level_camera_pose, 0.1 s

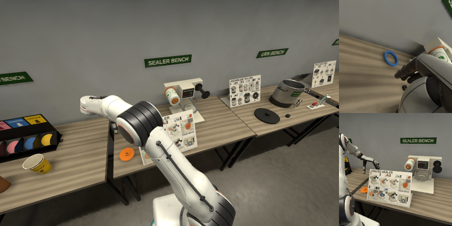R -323 635 587, 14 99 -5, 37 0 93, 135, tips 21 -13 176, 29 140 179, 5 147 178, -18 147 172, -39 143 148. Base. Camera 829, 0 67 74, 100 0 0
R419659397514599495537500593135t500500500i500500500m500500500r500500500l500500500 B500500500

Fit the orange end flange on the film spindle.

R414664391509600500556495583135i500507497r500499500l500502499
